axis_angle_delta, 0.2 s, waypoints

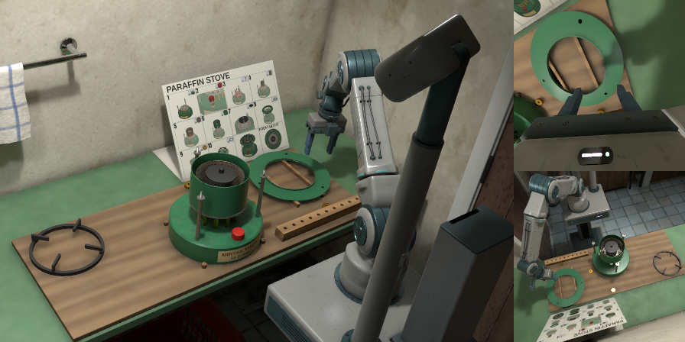R 576 -282 132, 1 8 -100, -28 -96 -8, 66. Base. Camera -630 977 1253, 62 -53 -58, -58 -81 12

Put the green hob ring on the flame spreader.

position: 0.5 -3.1 -3.8; rotation: 0.18 -0.17 -0.97 2.1
base: 0.0 0.0 0.0
